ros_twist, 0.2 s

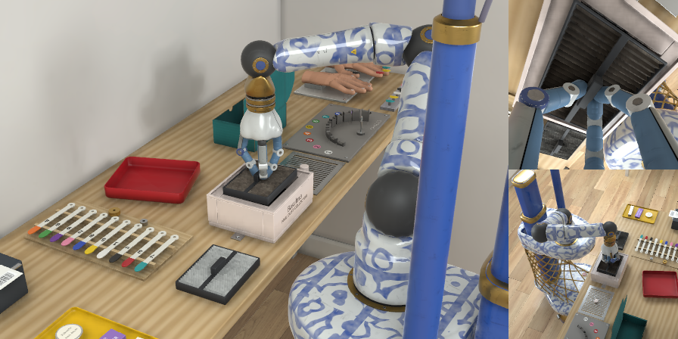R 417 -95 106, 0 0 -100, -99 -13 0, 6, tips 0 -15 146, 3 6 145, -7 7 143. Base. Camera -358 961 815, 53 -70 -47, -80 -59 -2

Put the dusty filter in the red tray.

twist: {linear: {x: 0.061, y: 0.006, z: 0.077}, angular: {x: 0.00, y: -0.01, z: 0.09}}
gripper: {position: 0.013}
thumb: {thumb_x: 0.000, thumb_y: 0.000, thumb_z: 0.000}
index: {index_x: 0.000, index_y: 0.000, index_z: 0.000}
middle: {middle_x: 0.000, middle_y: 0.000, middle_z: 0.000}
cmd_vel: {linear: {x: 0.000, y: 0.000}, angular: {z: 0.00}}
